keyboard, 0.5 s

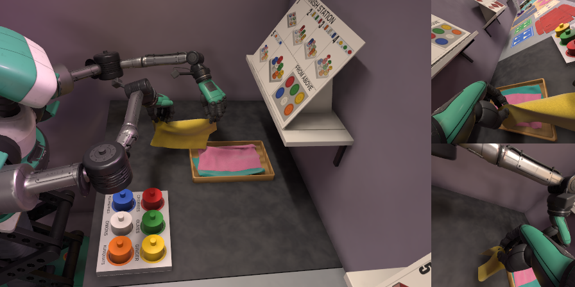R -136 754 1023, 3 100 6, 47 -6 88, 0, tips 16 43 122, 21 58 125, 4 57 124, -12 54 122, -28 55 109. L 54 752 1050, 10 99 -10, -62 14 77, 0, tips 16 -42 122, 22 -57 126, 5 -57 124, -13 -51 122, -28 -53 109. Base. Camera 1694, 6 64 77, 100 -10 0

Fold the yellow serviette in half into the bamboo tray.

B 26 24 0.0
